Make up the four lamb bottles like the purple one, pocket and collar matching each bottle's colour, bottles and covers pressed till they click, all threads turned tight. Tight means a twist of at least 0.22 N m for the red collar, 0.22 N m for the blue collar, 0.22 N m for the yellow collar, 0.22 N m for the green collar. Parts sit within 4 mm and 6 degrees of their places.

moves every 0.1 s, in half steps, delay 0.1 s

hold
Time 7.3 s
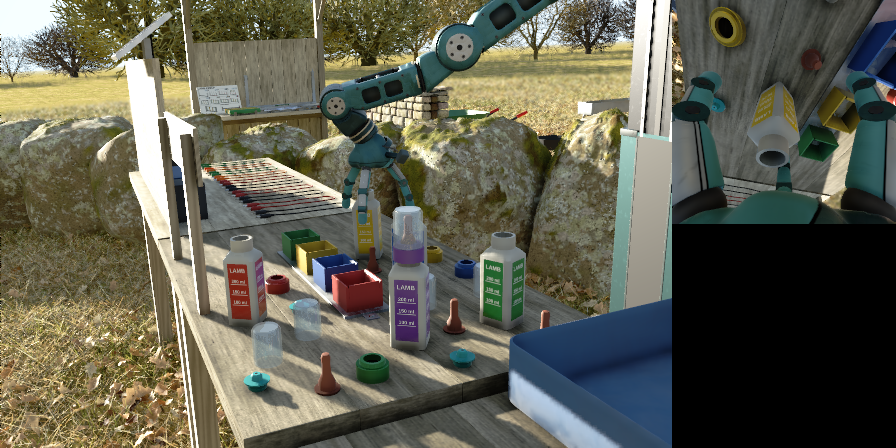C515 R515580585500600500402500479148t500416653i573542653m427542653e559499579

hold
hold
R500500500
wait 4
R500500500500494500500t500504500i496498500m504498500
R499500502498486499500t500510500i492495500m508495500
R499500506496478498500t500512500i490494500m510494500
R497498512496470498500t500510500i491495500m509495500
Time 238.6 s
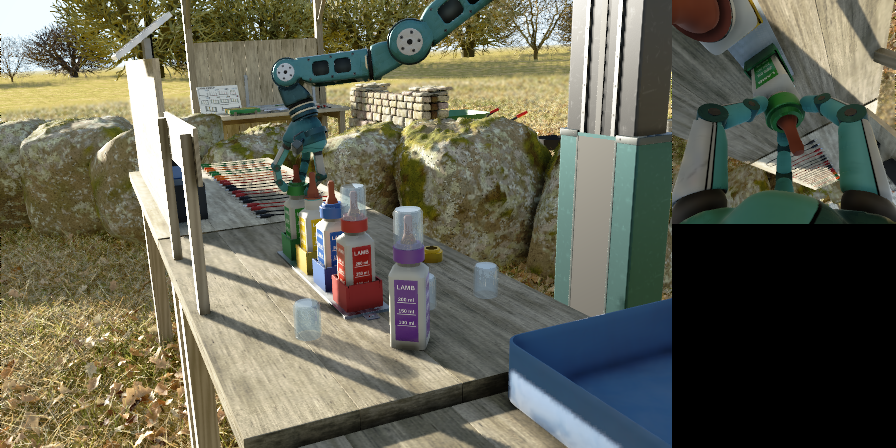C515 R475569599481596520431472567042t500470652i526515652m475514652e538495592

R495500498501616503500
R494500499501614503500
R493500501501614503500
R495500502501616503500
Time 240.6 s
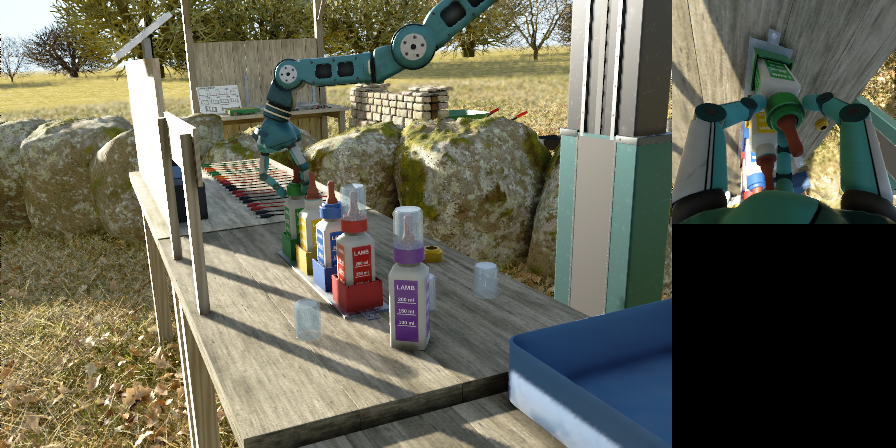C515 R473569599527596505594473518049t500467653i529517653m472516653e539497592

R504500495501396498500
R504500495500386500500m498501500
R503500497500386500500
R503500499498384499500
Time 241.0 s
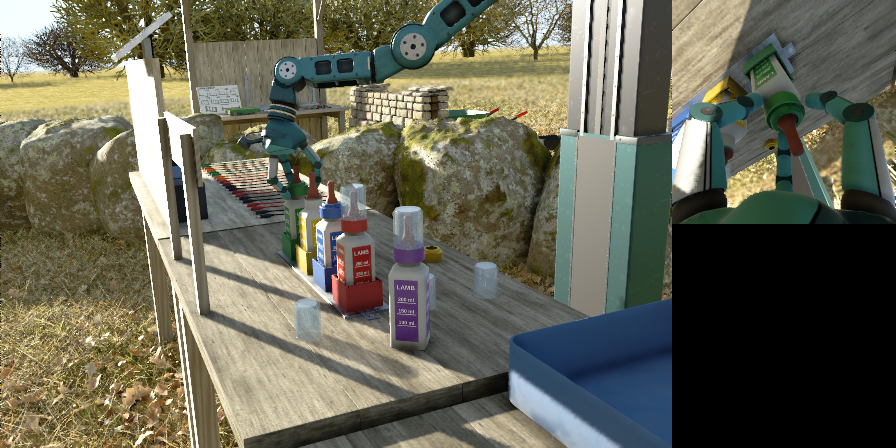C515 R474569599516596524554472579058t500463653i532519653m467519653e539497592

R502500501498384499500
R504498502500386500500
R504498502500386500500
R504500502501384498500
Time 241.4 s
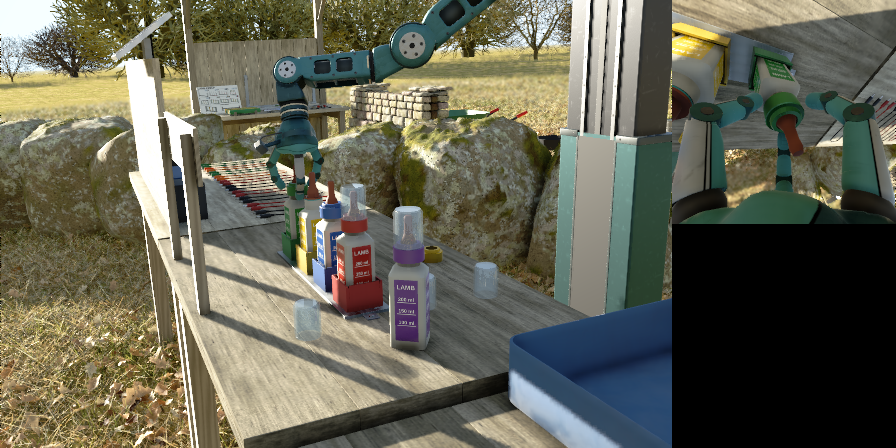C515 R474569599492596527474472592058t500463653i533519653m467519653e539497592

R503500503501384498500
R501500503501386498500
R501500503500384500500
R501500503501384498500
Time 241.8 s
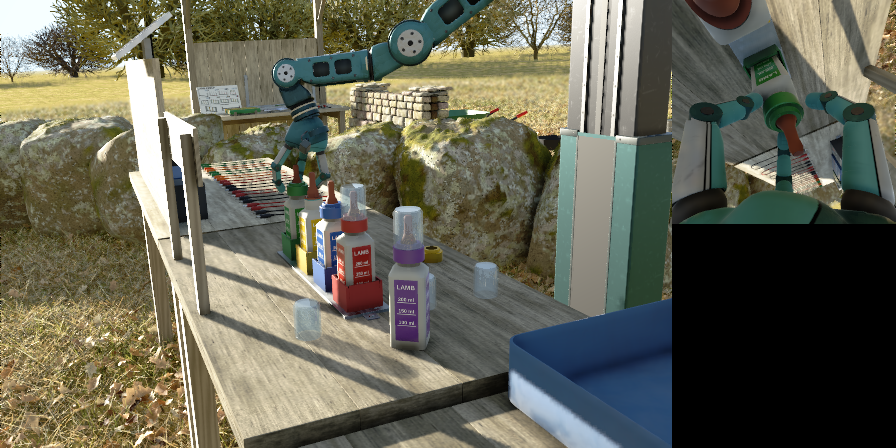C515 R474569599474596512412472538058t500463653i533519653m467519653e538495592

R501500503501386498500
R497498501500386500500
R499500502501384498500
R497500501501384498500
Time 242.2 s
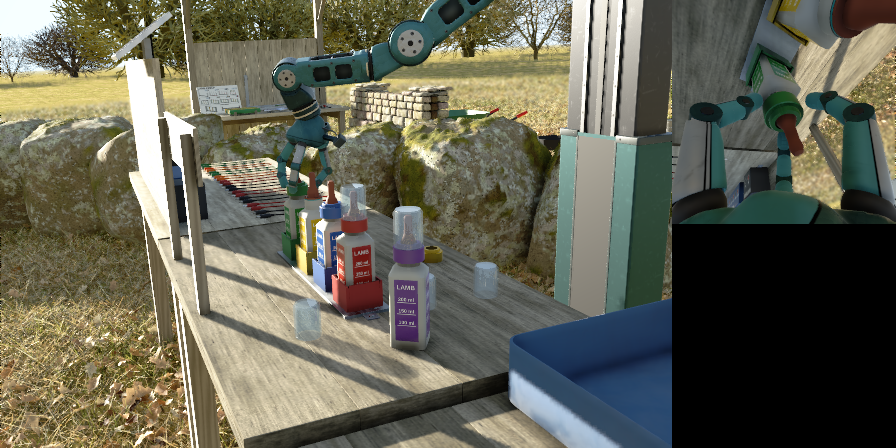C515 R474569599475596488414472457058t500463653i533519653m467519653e538495592

R497500501500384500500
R497500501500384500500
R497500501501386498500
R496500498500386500500
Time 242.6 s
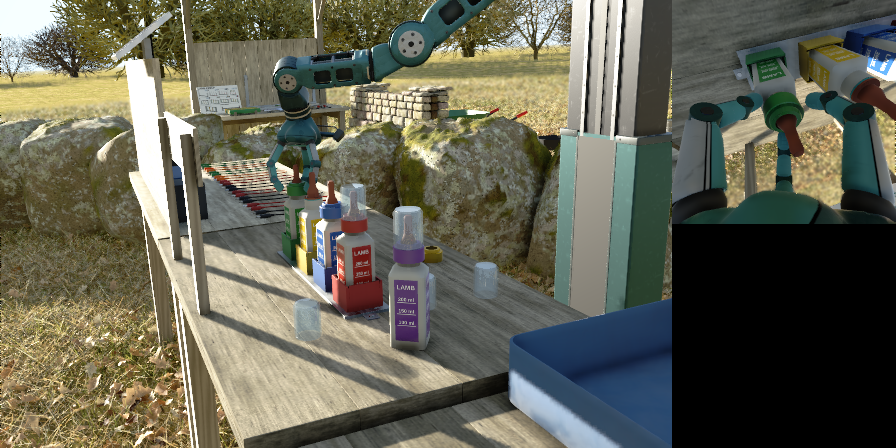C515 R474569600494596473479472406058t500463653i533519653m467519653e538496592

R496500498500384500500
R496500498502386501500
R497500497502386501500
R500500496500384500500
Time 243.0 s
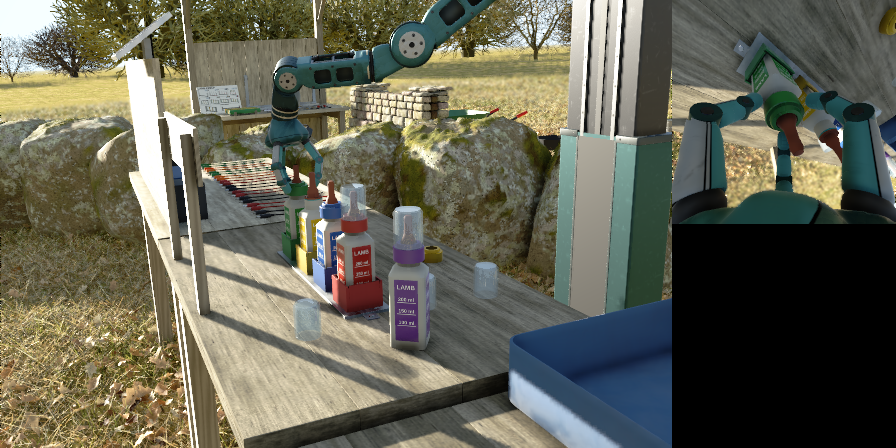C515 R474569599517596479559473424058t500463653i533519653m467519653e539496592

R497500497500392500500
R497500501499434502500
R499500502499478502500
hold
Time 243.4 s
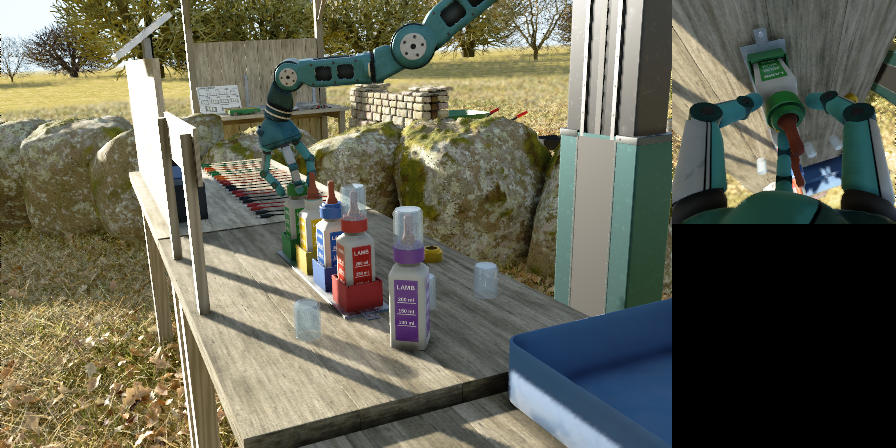C515 R473569599526596493592473473058t500463653i533519653m467519653e539497592

hold
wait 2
R503500499
hold
hold
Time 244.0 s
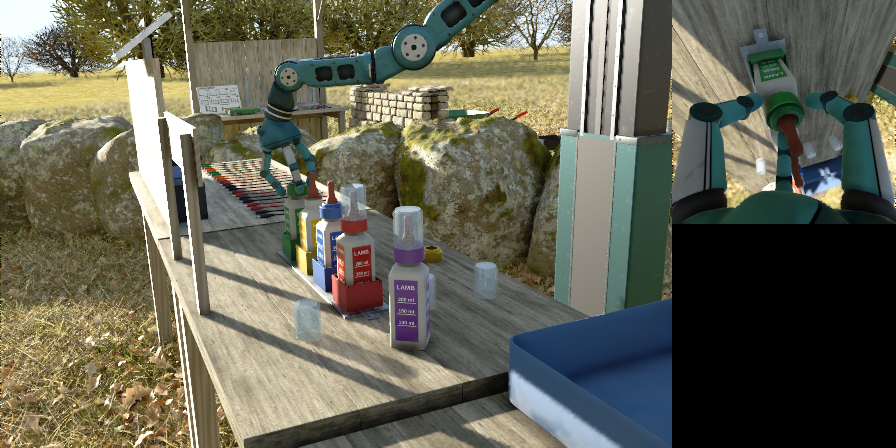C515 R474569599526596492592473473058t500463653i533519653m467519653e540498592

hold
R500500500500496500500t500506500i495497500m505497500
Rt500511500i490494500m510494500
R500500500500496500500t500507498i491495497m509495497
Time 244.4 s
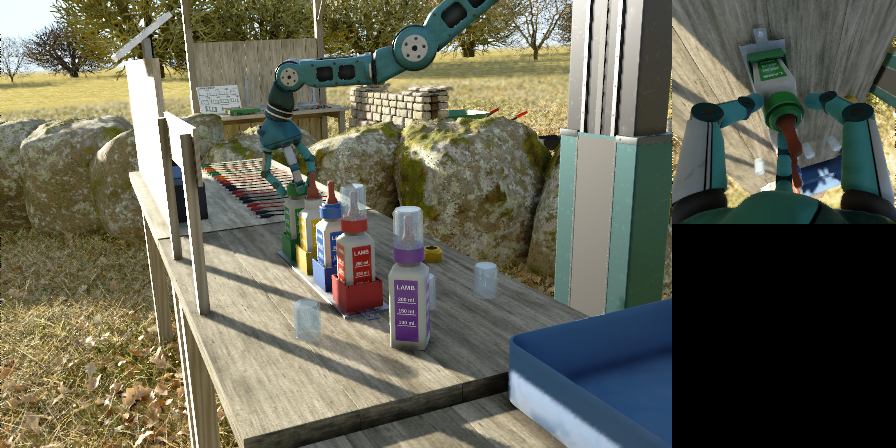C515 R474569599526596493593473474053t500466653i530518653m470517653e540498592

R500500500501500498500t500515494i481489491m519489491
R502500501500522500500t500524488i471483483m528484483
R501498503500552500500t500527487i469482481m530483482
R503496503500582500500t500526488i469482482
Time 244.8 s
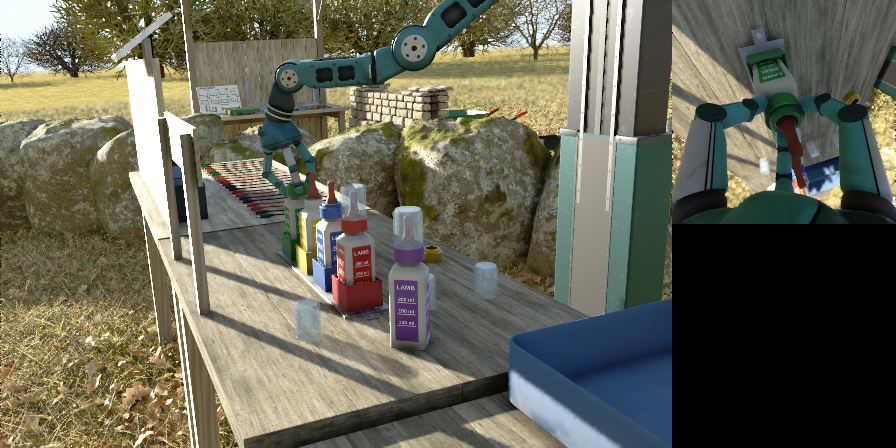C515 R474570599525596490589473464042t500470651i526515651m476514651e540498592

R504496502500604500500t500525489
R505496502500614500500i470482482
R505496502498616499500i470482482
R506496501498616499500
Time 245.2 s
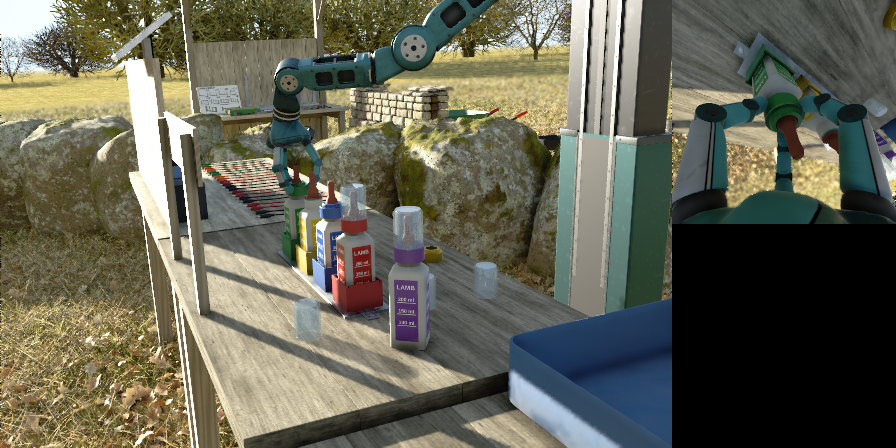C515 R474570599510596475537473411042t500470651i525515651m476514651e540498592

R507496499498616499500
R507496499500614500500
R506496496498614499500
R506496496497614501500
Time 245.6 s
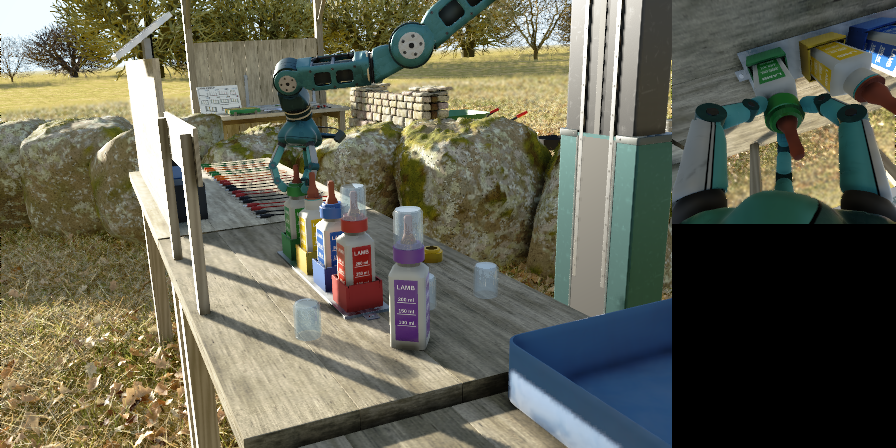C515 R474570600487596477456474414042t500470651i525515651m476514651e539496592

R504496495499616502500
R504496495499616502500
R502496495497614501500
R501496494499614502500
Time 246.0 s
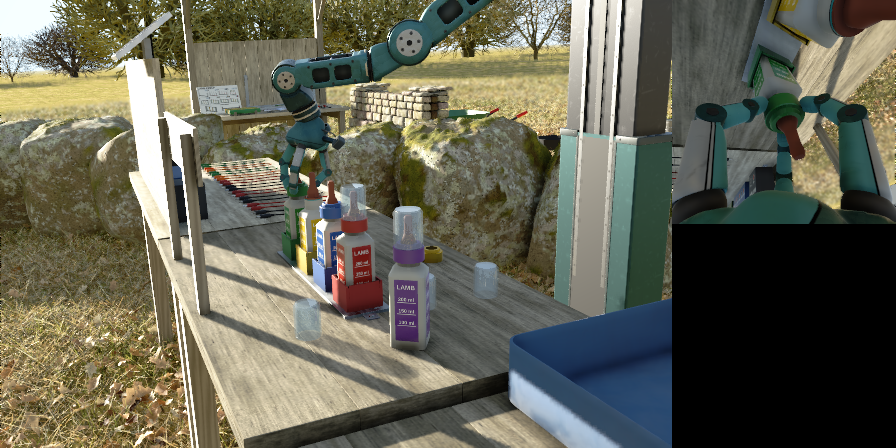C515 R474570599473596495406473480042t500470651i525515651m475514651e538495592

R501496494499616502500
R499496493498616504500
R498496495500616504500i470481482
R498496495501616503500i470481482
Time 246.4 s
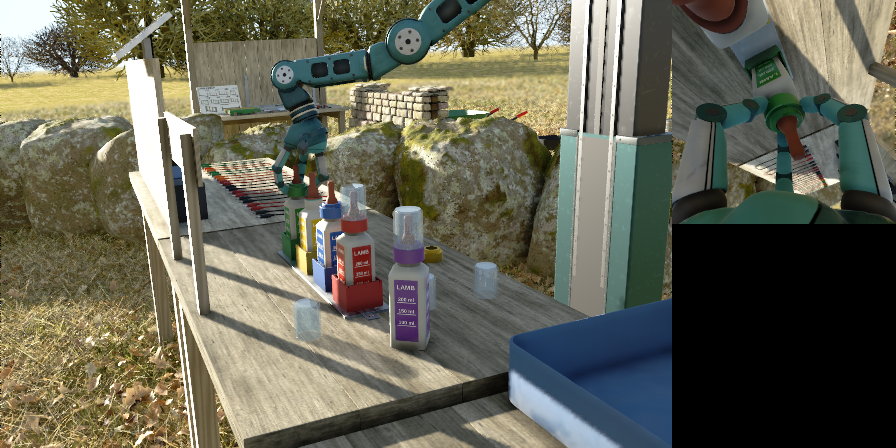C515 R474570599479596518425473560042t500470651i526515651m476514651e537494592

R495496496501614503500i470481482
R495496496501616503500i470481482
R496496498501616503500i470481482m529482483
R496496500503618503500i470481482m529482483
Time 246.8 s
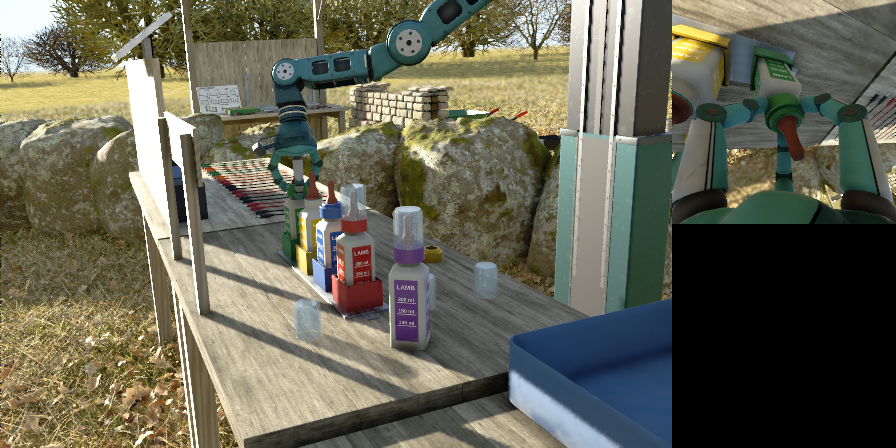C515 R474570599501596527497473596042t500470651i526515651m476514651e538495593

R496496500503616503500i470481482m528483483
R496496500503616503500i470481482m528483483
R497496503504618502500i470481482m528483483
R497496503502616501500i470480482m528483483
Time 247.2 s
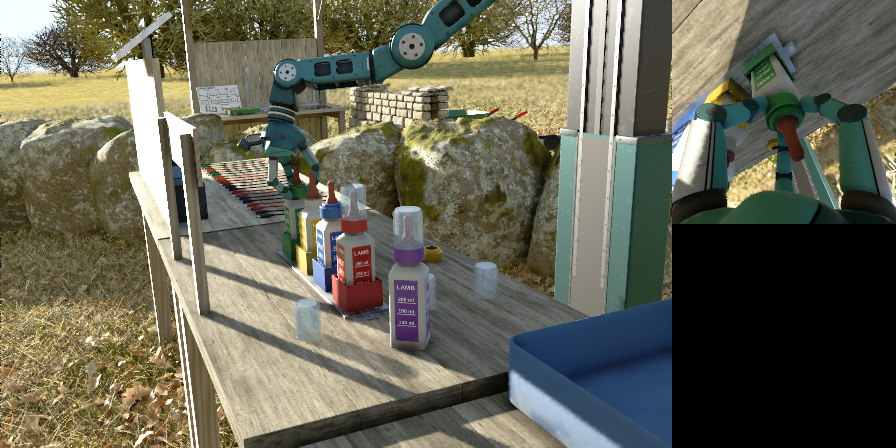C515 R474570599521596518572472563042t500470651i526515651m476514651e539497593

R498496504502608501500i470480482m528483483
R499496502504568502500i470480482m528482483
Ri470480482m528482483
Ri470480482m528482483
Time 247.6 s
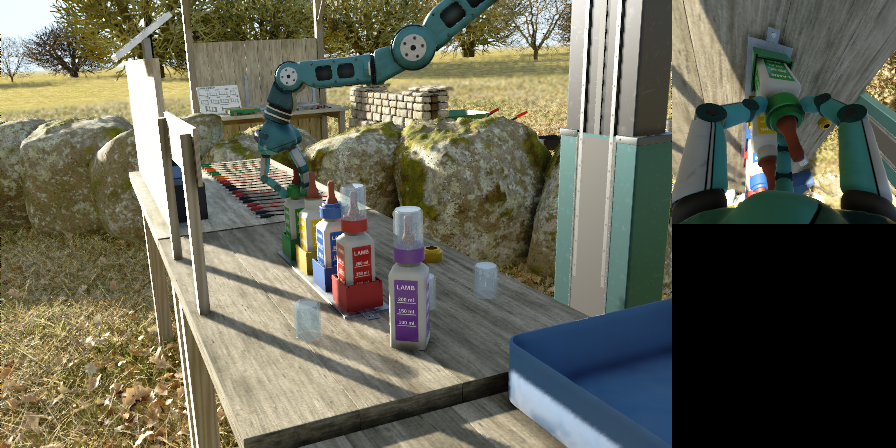C515 R474570599527596502596473508042t500470651i526515651m476514651e540498592

Ri470480482m528482483
Rt500519492i477484487m522486488
R500496500502502501500t500507498i492494497m508495497
R500496500500504500500t500499500i500500501m499500500
R500496500501504498500t500499500i501500500
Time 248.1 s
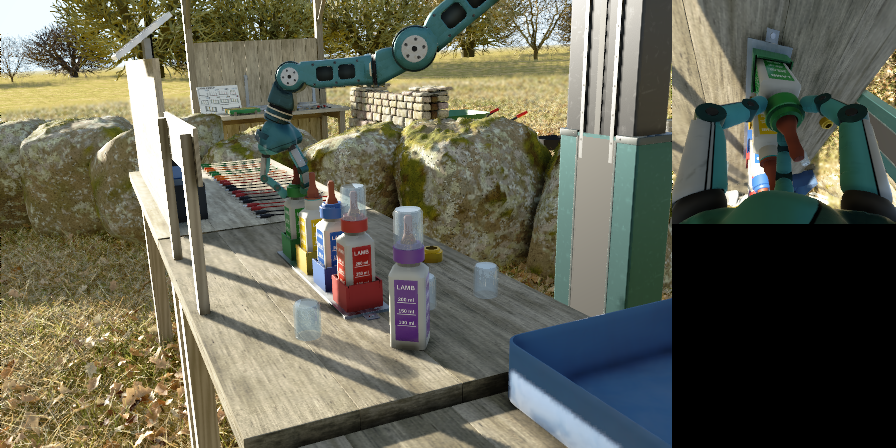C515 R474570599527596502596473507043t500469651i527515652m475514652e540498592

R499498502503498499500t500499500i501501500m499501500
R500500500502468501500t500499500i501501499m499501500
R501500498500434500500t500497500i502501500m497502500
R503500497501408498500i502501499
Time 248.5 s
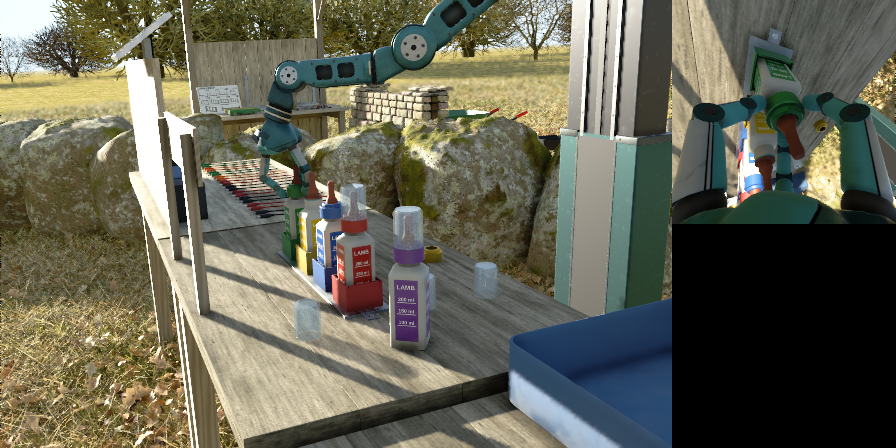C515 R474570599527596506594473522048t500467652i529517652m473515652e540498592

R503498499500392500500m498501500
R501498498500386500500i502501500m497502500
R503500499500384500500
R503500499500384500500t500499500
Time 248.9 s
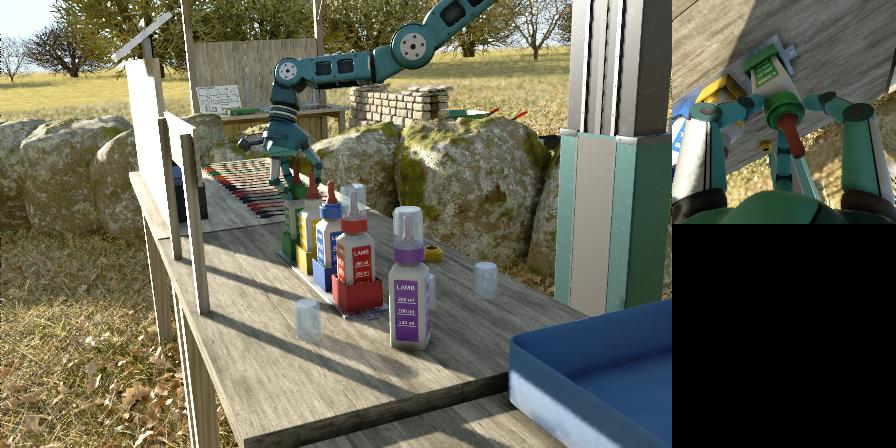C515 R474570599514596525548472583054t500464652i531518652m470517652e539497592

R504500502500386500500t500499501i501501501
R504498502500386500500t500499501m499501501
R504500502499394497500m499501500
R502500501499434497500
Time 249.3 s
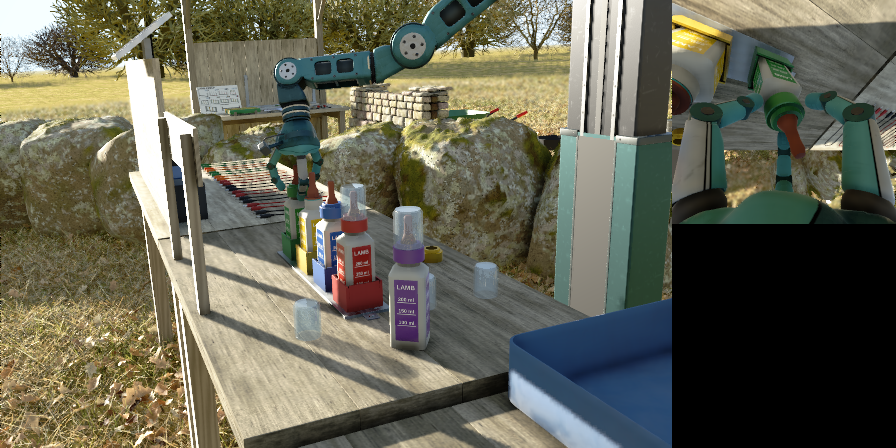C515 R474570599490596527468472590057t500463653i532519653m468518653e539497592

R500498500500476500500
R500500500
hold
Rt500503500i497498500m502499500
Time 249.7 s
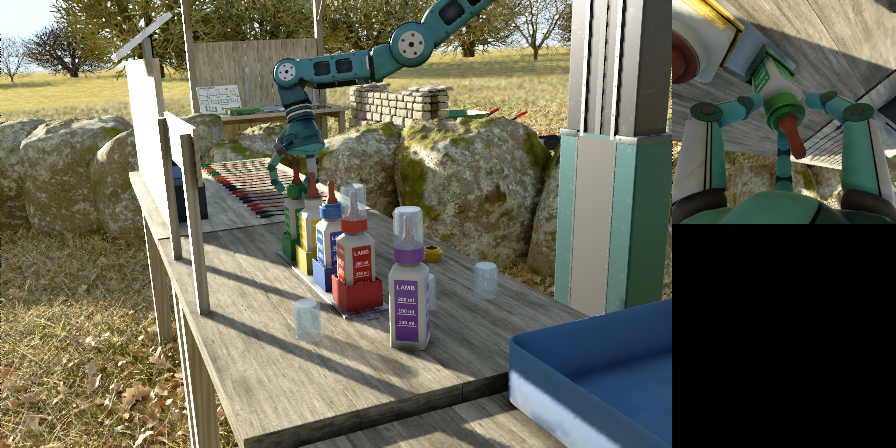C515 R474570599485596524450472582058t500463653i532519653m468519652e538496592

R500500500500500500500t500509500i492496500m507496500
R500500500500496500500t500505500i491495500m509495500
Rt500505500i495497500m504498500
R500500500500502500500t500502499i498499499
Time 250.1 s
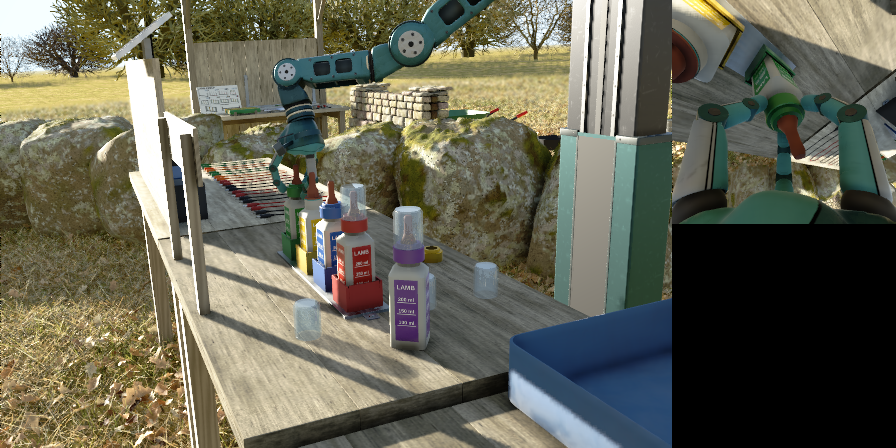C515 R474570599485596524449472581046t500469653i527516653m473516653e538496592

R498500499500530500500t500513496i486492494m513492495
R498500499500566500500t500523490i473484485m526485486
R496500500500592500500t500529486i465480478m534481479
R495498502500608500500t500527487
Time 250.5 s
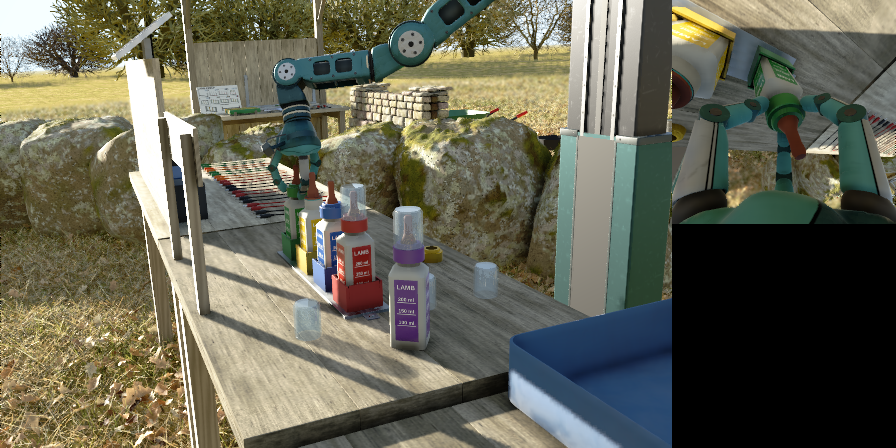C515 R474570598494596527478472593042t500472652i526515652m474515652e538496592

R497498503502616501500m532481480
R496498505501618503500
R498498505501618503500
R499498506501618503500
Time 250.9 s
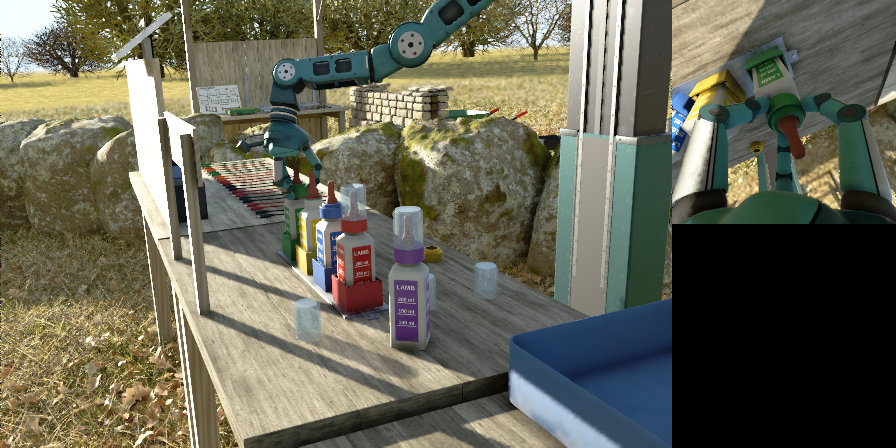C515 R474570598517596522556472578042t500472652i527515652m475514652e538496592

R499498508502620501500m530483482
R501498507502614501500t500525488i465480479m532482480
R503498508504574502500t500524489m530483481
R505498502503530499500m533482479
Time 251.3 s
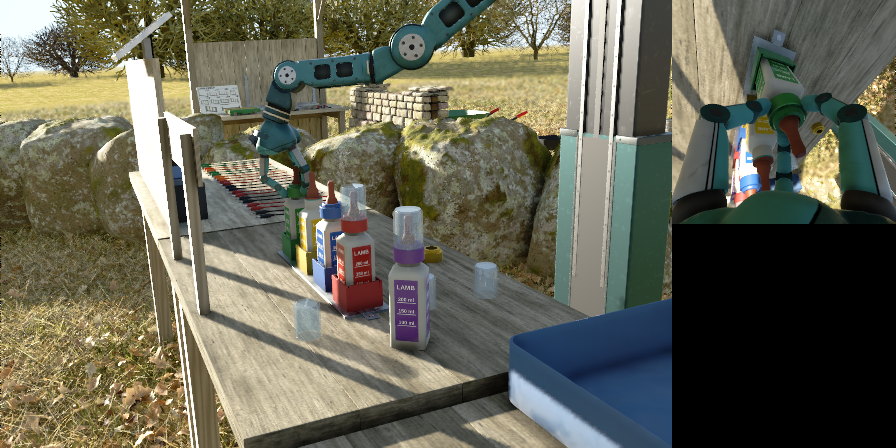C515 R473570599527596504595473515041t500474651i527516652m475515652e539497592

hold
Rm533482479
Rt500517493i472484486m526486486
Rt500506498i490494497m510495497
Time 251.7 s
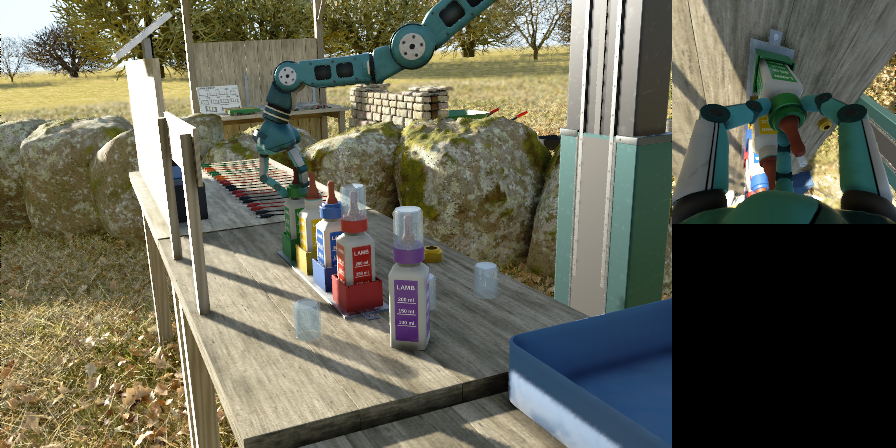C515 R473570599527596503596473510041t500474651i527516652m475515652e539497592

R506496501t500499500i501500500m499500500
R506494501t500499500
R506492501t500499500i501501500m499501500
R504478502t500499500i501501500m498501500
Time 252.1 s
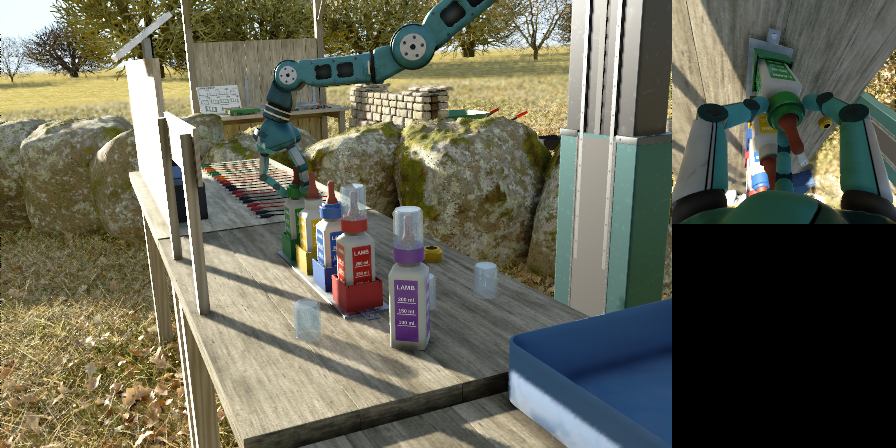C515 R473569599527596502596473508046t500470652i529517653m473516653e539497592

R504460502500498500500t500496500i504502500m495503500
R500432500499488502500t500489500i509505500m490506500
R496414498500478504500t500488500i507504499
R502414495499472506500t500492500
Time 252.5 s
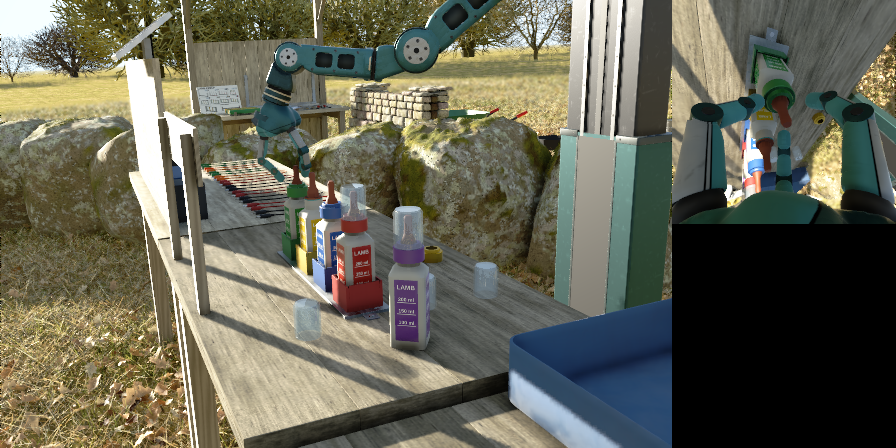C515 R473558599526597504596474514061t500462652i534520653m466519653e541499592

R515428491497468507500
R537454486497466507500
R560480483497468507500
R583506480497472507500
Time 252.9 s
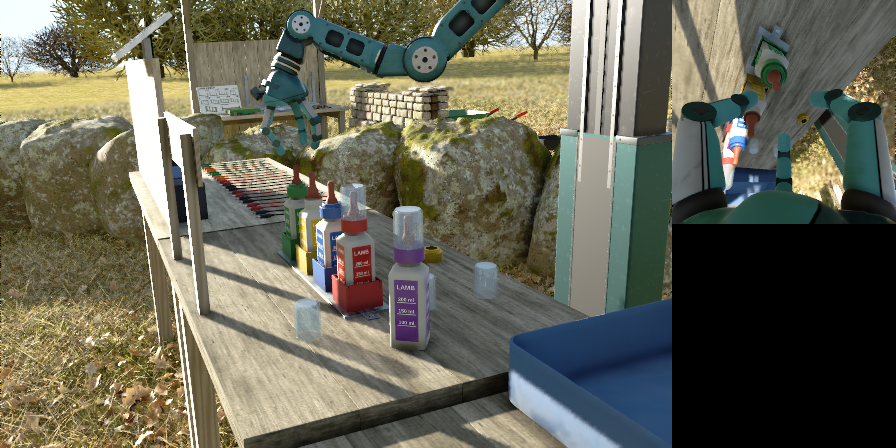C515 R479545597518598508591481537069t500457652i537521652m463522653e545504592

R595526478495476507500
R599542478495478507500
R598550480496480505500
R592554479497480503500
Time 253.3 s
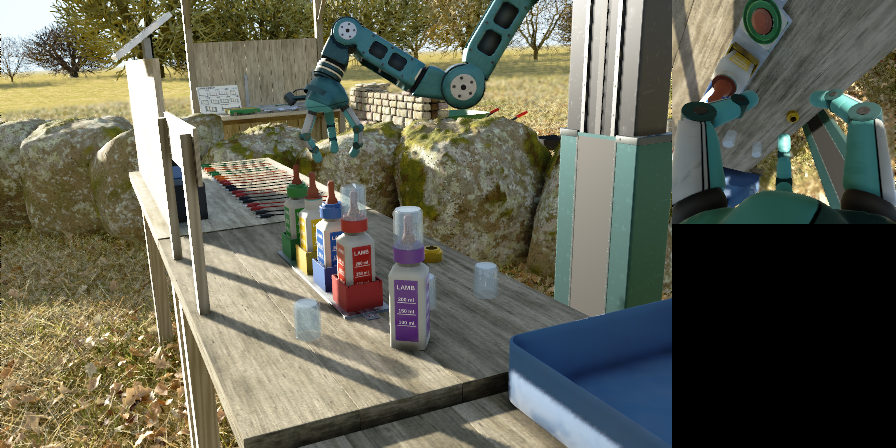C515 R499551592510599508583488554069t500457652i537521652m463522653e564518590

R589558482497478503500
R588562484494476504500
R585564485494476504500
R583566486497474503500
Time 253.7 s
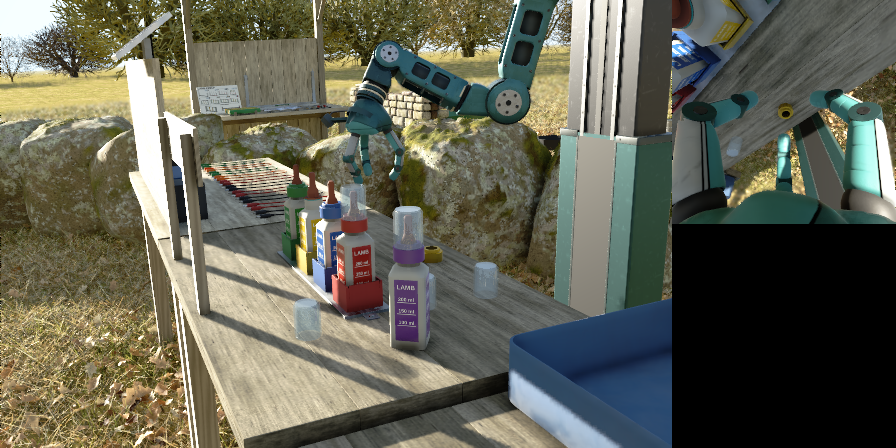C515 R519564588505600505573493568069t500457652i537521652m463522653e587527588

R580570487497472503500
R577576488495470502500
R573578488495468502500
R565580491495468502500
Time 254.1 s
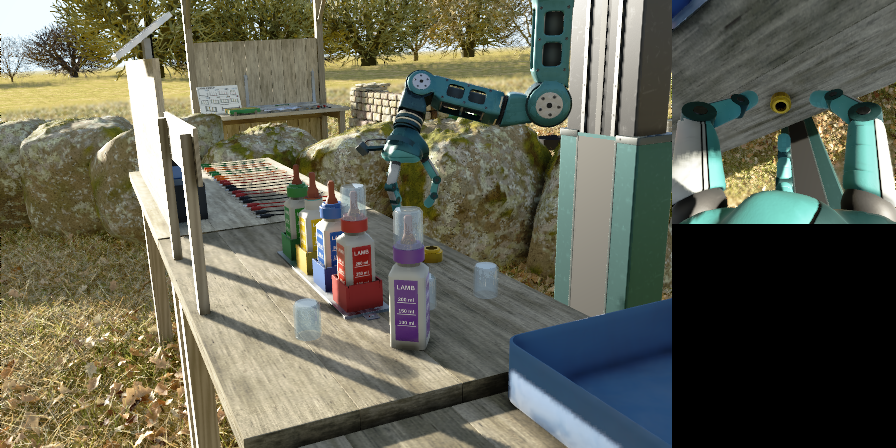C515 R536580585502600503556496582069t500457652i537521652m463522653e607529585

R556578492495470502500
R537564496497476501500
R518548499500484500500
R504526500
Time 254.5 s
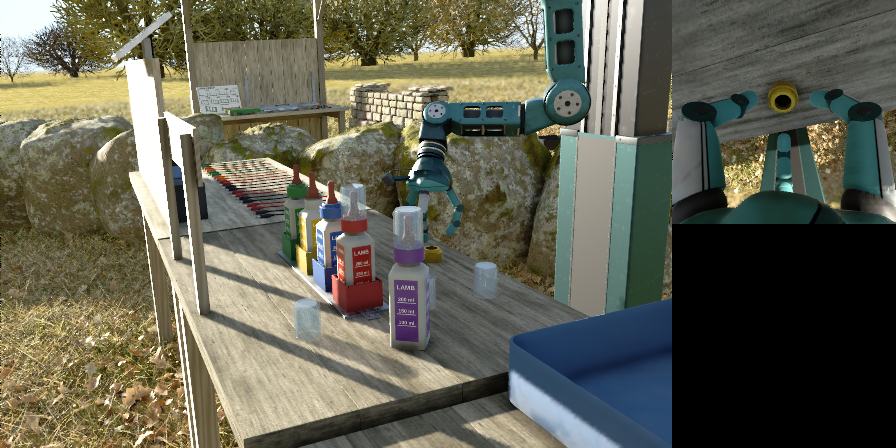C515 R546595583500600501539500592069t500457652i537521652m463522653e616528582

hold
hold
hold
hold
hold
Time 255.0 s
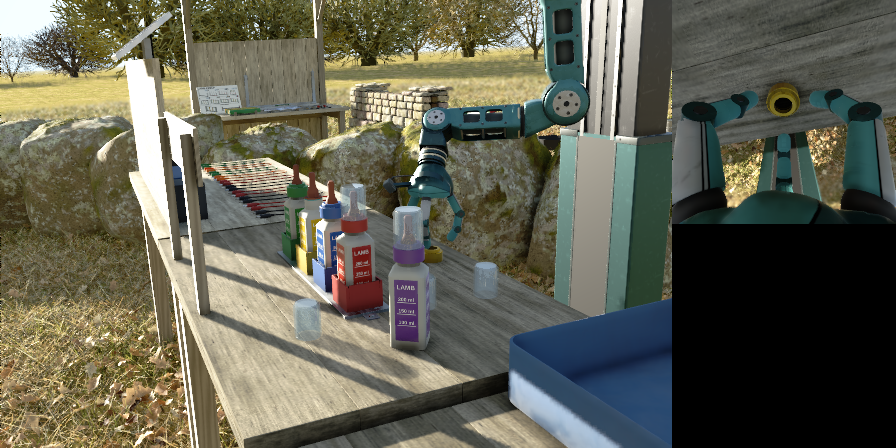C515 R547597583500600501537499593069t500457652i537521652m463522653e616528582

hold
R498500499
hold
hold
hold
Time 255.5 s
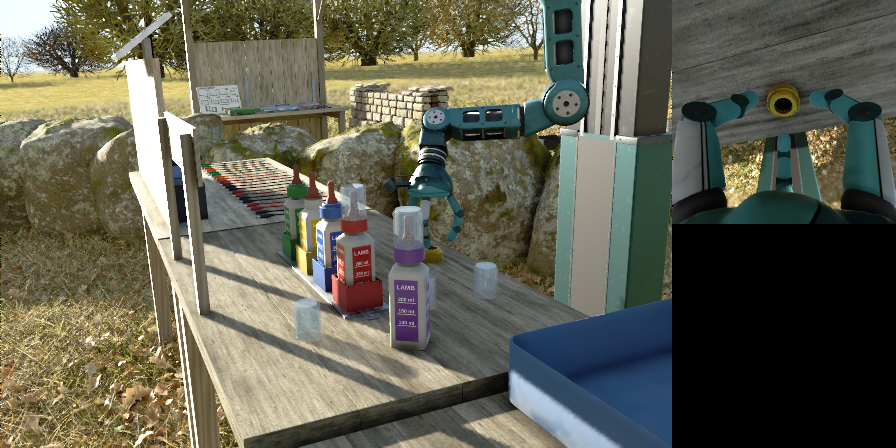C515 R546597583500600501537499593069t500457652i537521652m463522653e616528583

R500510500t500504501i496498501m505497500
R502520501
R500528500t500504500i496498500
R500528500t500506500i495497500m505497500
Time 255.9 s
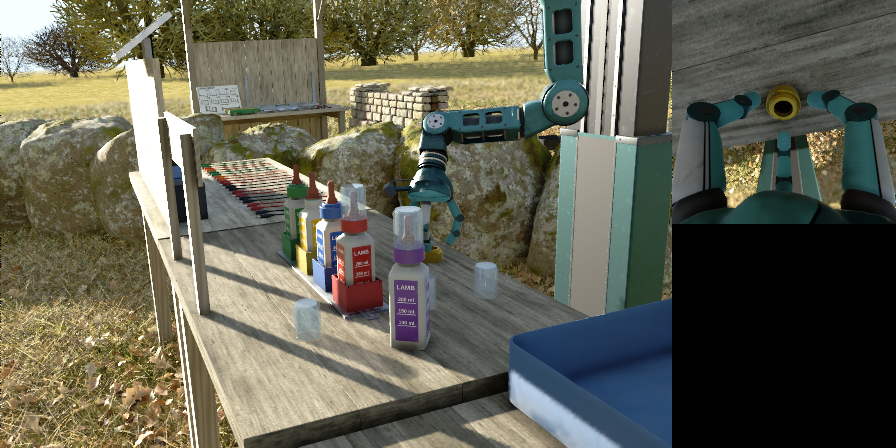C515 R547600583500600501537499593062t500461653i534520653m466519653e615528583

R500526500i495497500m505497500
R500520500t500505500m505497500
R500514500t500505500i495497500m505497500
R500508500t500505500i495497500m505497500
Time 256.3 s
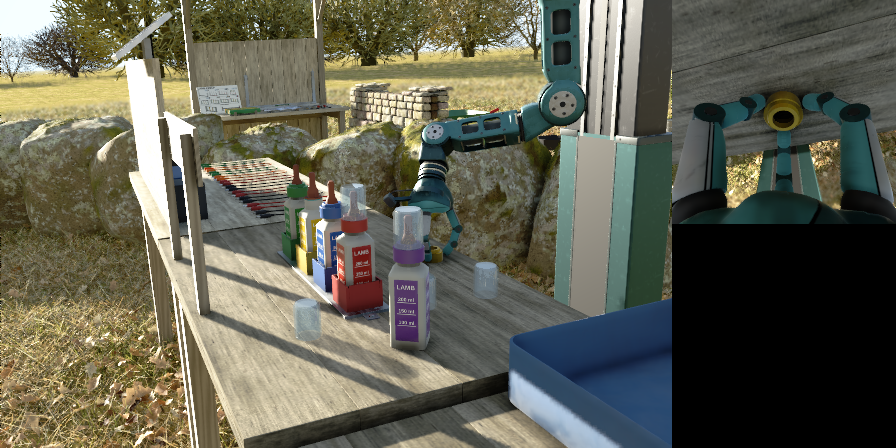C515 R547606583500600501537499593050t500467653i529517653m472516653e614529583

Rt500505500i495497500m505497500
Rt500501499i498499499m502499499
Rt500508497i489494496m511494496
R500498500t500516494i480489491m520489491
R498484499t500520492i475485487m525485487
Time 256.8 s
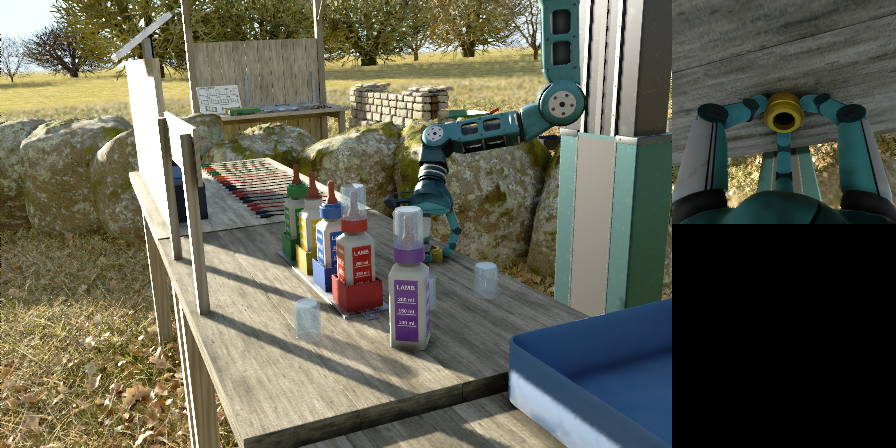C515 R547606583500600501537499593043t500470652i526515653m475515653e614529583

R495466498
R482444496500498500500
R464428493
R446422489498498499500
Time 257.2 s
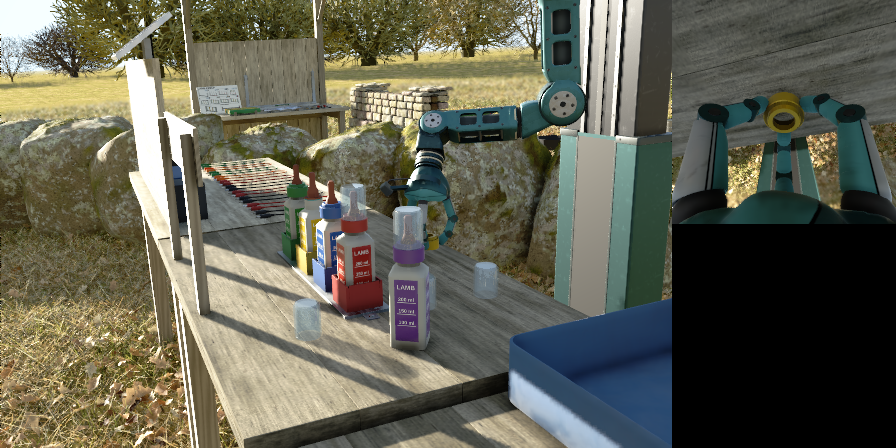C515 R544597583500600501536499593041t500471652i525515652m476514652e614529583

R436426487498498499500
R429432488500496500500
R427436488
R424438484500496500500
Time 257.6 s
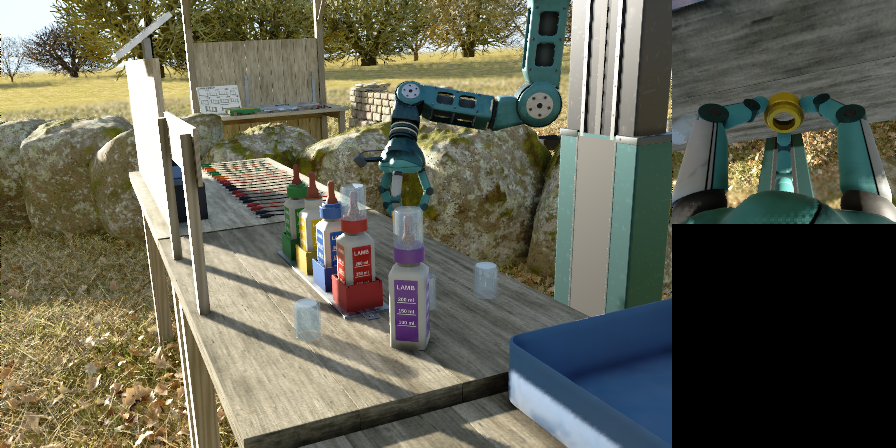C515 R529581580500600501534500594041t500471652i525515652m476514652e602529586

R424440484
R422440483500496500500
R422442483498496499500
R424442484498496499500
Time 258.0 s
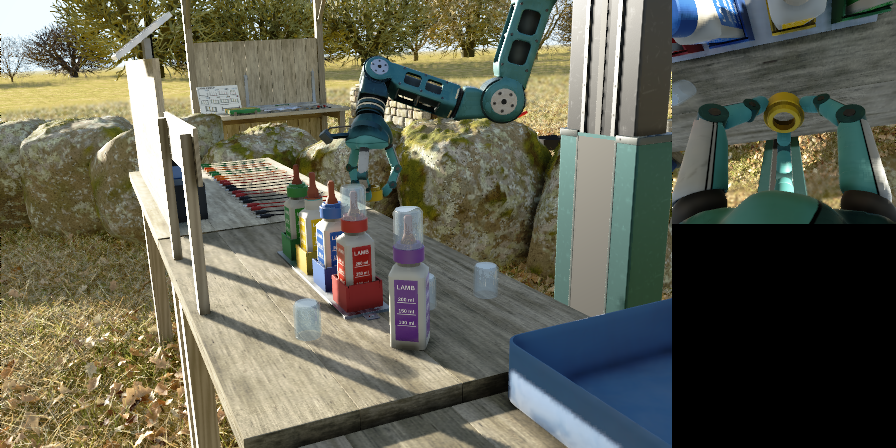C515 R512567576500600501532499595041t500471652i525515652m476514652e584526587

R432444486500494500500
R448456488
R466472492499498502500
R485486495499498502500
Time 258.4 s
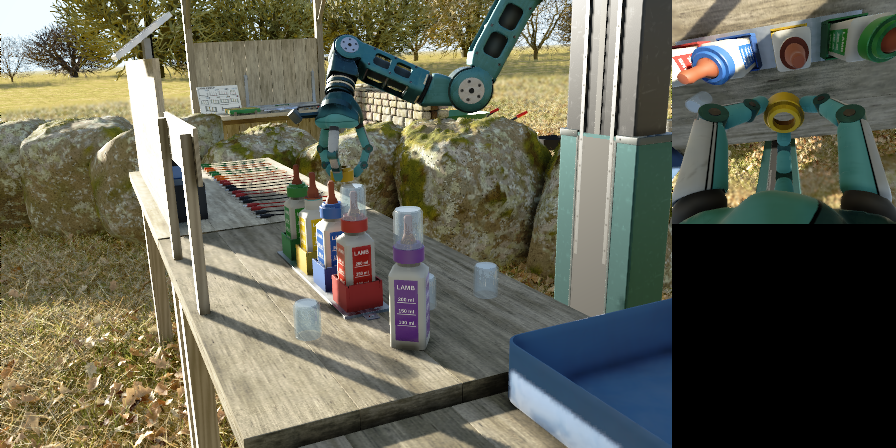C515 R499557574500600500529499596041t500471652i525515652m476514652e567520587

hold
hold
hold
B499500500
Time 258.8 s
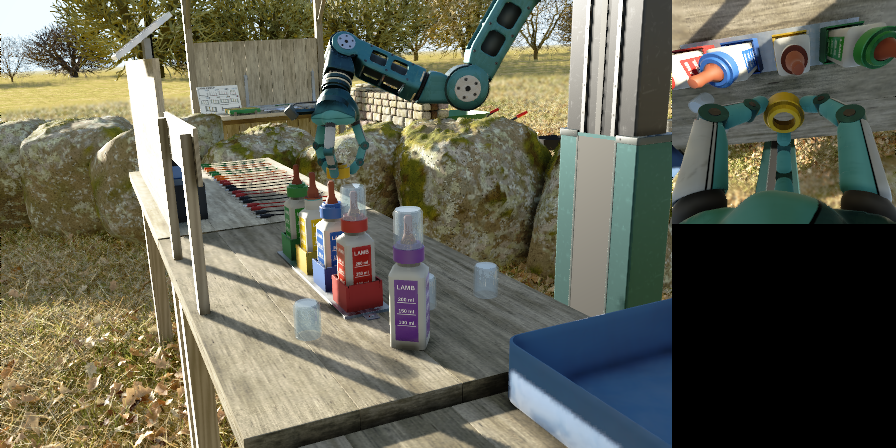C515 R498556573500600500528500596041t500471652i525515652m476514652e565519587

B491500499
B479500499
R505496502 B473500498
B478500499
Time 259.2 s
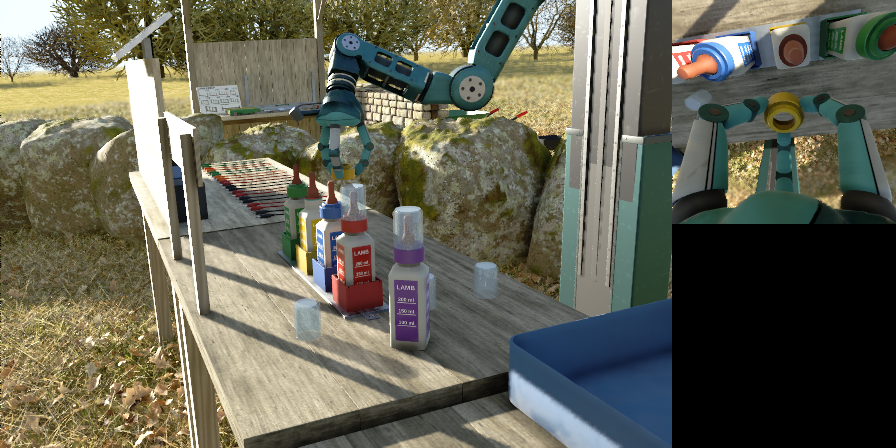C515 R502556575500600500528500596041t500471652i525515652m476514652e569519589

hold
hold
hold
hold
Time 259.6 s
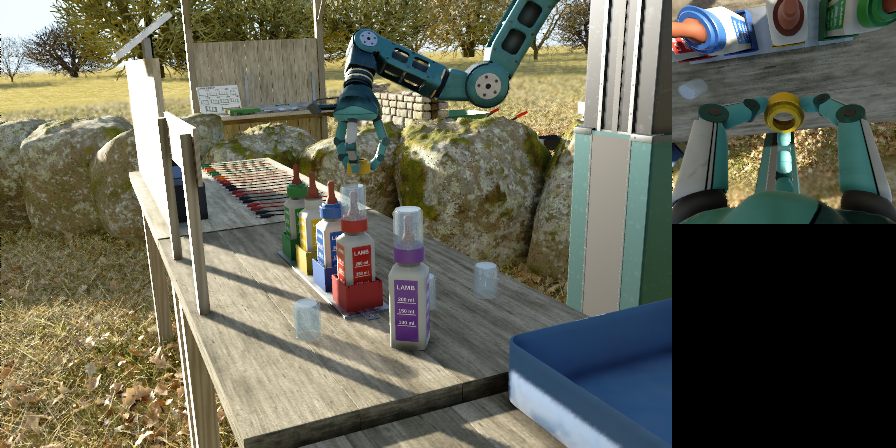C515 R508555578499600500528500596041t500471652i525515652m476514652e575519591

hold
R511494505500500500500
hold
hold
